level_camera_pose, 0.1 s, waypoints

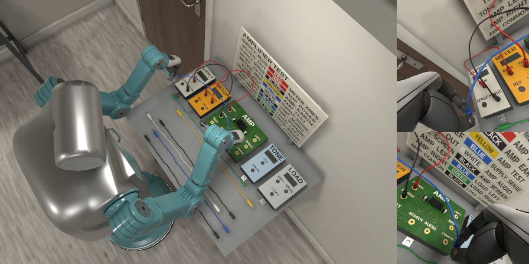R 122 1175 401, -13 99 -7, 89 15 43, 0, tips 16 36 124, 16 58 126, 7 44 64. L -112 1177 721, -9 99 -12, -58 -15 -80, 1, tips 15 -36 124, 16 -58 126, 6 -44 65. Base. Camera 1348, 0 93 36, 100 0 0
R530794350487599493589515543000t500500500i500500500m500500500 L472794430491599488442485420001t500500500i500500500m500500500 B500500500

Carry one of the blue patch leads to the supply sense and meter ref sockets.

R525793365474596510589520541001t501510497i502489496m500501500 L475793434506596473446480418000t501495499i501506498
